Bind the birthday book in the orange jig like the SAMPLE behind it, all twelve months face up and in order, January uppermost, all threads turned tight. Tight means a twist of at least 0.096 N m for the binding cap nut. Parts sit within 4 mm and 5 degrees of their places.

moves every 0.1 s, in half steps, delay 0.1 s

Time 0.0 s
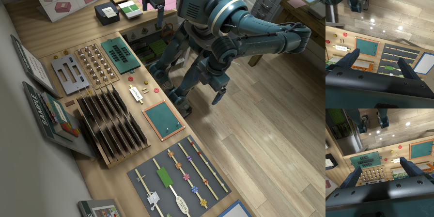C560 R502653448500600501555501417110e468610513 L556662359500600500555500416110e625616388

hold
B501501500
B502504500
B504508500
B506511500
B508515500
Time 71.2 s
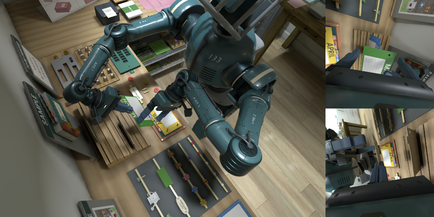C560 R487678345577563510444574463001e468648410 L504681335444574463438433459110e564629287

L486520488
L490510493499500502486
L496506498
hold
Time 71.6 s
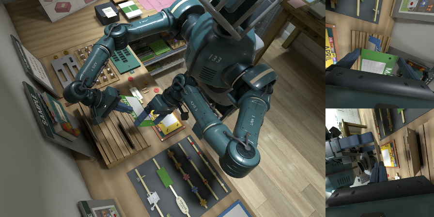C560 R487678344577563510444574463001e468648410 L501685333444574463437433460105e564631286

L500500500
R500500500500500500515
hold
hold
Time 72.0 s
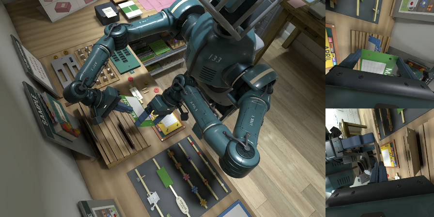C560 R487678344577563510444574463003e468648410 L501685333444574463438433460100e564631286

hold
R497498501 L502502501
R478490504498500504500 L513516509501500498500
R454484509493500510500 L531534519504500493500
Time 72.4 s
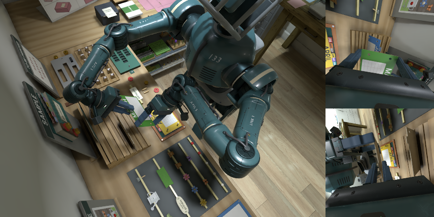C560 R486678345577563510444574464016e468648410 L501685333444574463438433460100e564631286

R425500530483500527500 L551556527514500478500
R403522550473500542500 L568574534524500463500e504528493
R391530559469500549500 L575582538529500454500
R388530560468498551500 L577582539530498453500
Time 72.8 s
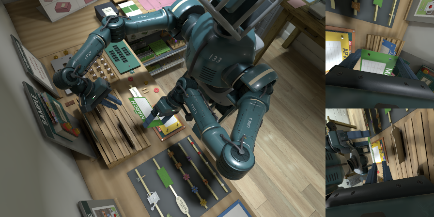C560 R471679351564577501431557455016e464644419 L512697338456585471428447454100e564636286

R388528560467498553500 L578582537530498453500
R397528556469500549500e485498608 L573574537528500456500
R426536540479500534500e496502580 L557558529523500465500
R461540522490500519500e498514542 L540538519515500476500
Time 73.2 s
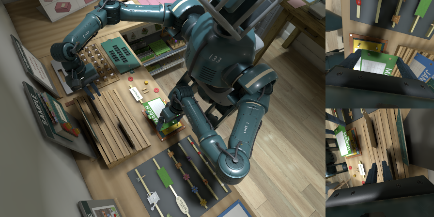C560 R447685363531593479418515445016e458643443 L528714347489599492417486446100e565647284

R484528509e499514518 L520520509509500487500
hold
R500502500500500500500
L500498500
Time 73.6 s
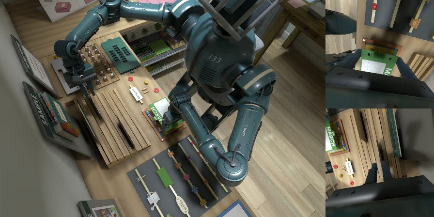C560 R442691366523594475417506445016e458645449 L534720350500600500416500446100e566651283

hold
L500500500
hold
hold
R500514500 L500508500
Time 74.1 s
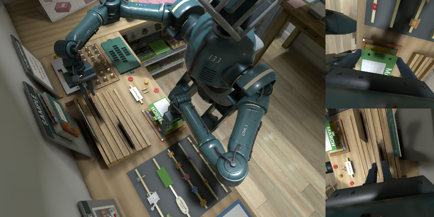C560 R442691366523594475417505445016e458645449 L534720350500600500416500446100e566651283

R500530500499500502500 L500518500
R503538504498500504500 L500524500
R504536505497500505500 L500524500
R504528505495500504500 L500526500
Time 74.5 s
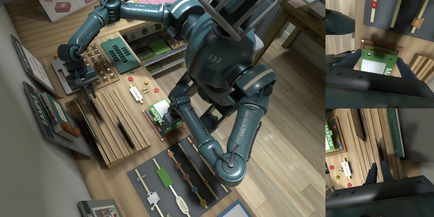C560 R443697367521594474417504445016e458647450 L534723350500600500416500446100e566653284

R504522502495500504484 L500528500500500500510
L500520500
R500502500
hold
